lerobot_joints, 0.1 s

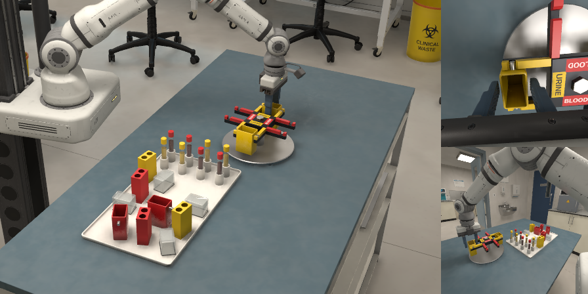R joints -15 50 77 0 53 30, 686 170 101, 0 0 -100, -26 -97 0, 46. Torso joints 570. Base. Camera 920 -1674 1093, -18 83 -53, 97 23 3
{"j1.pos": -15.3, "j2.pos": 50.1, "j3.pos": 77.2, "j4.pos": -0.4, "j5.pos": 52.7, "j6.pos": 30.4, "grip.pos": 42, "t1.pos": 570.0, "forward.pos": 0.0, "left.pos": 0.0, "turn_left.pos": 0.0}

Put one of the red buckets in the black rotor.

{"j1.pos": -15.3, "j2.pos": 49.7, "j3.pos": 77.2, "j4.pos": -0.4, "j5.pos": 53.1, "j6.pos": 30.5, "grip.pos": 42, "t1.pos": 570.1, "forward.pos": -0.1, "left.pos": 0.0, "turn_left.pos": 0.0}
